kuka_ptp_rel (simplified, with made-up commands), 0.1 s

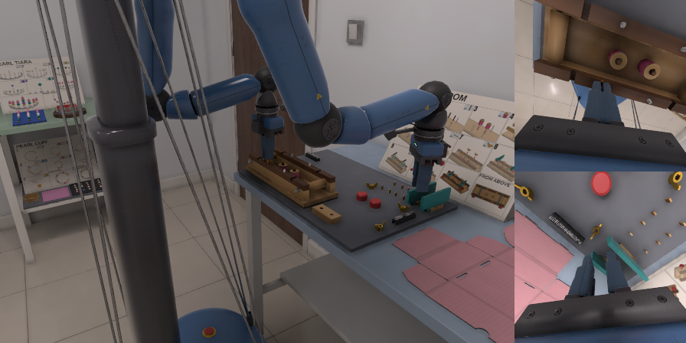R joints 5 17 83 0 -100 30, 537 -254 88, 0 0 -100, 57 82 0, 22. L joints -24 -16 122 0 -106 -149, 311 116 100, 0 0 -100, 13 -99 0, 2. Torso joints 747. Base. Camera -270 -829 515, 46 80 -39, 86 -51 -2

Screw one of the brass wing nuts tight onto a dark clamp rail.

L: PTP_REL {A1 -0.02, A2 -0.01, A3 0.00, A4 -0.03, A5 0.01, A6 -2.22}
L: GRIP(0.0)
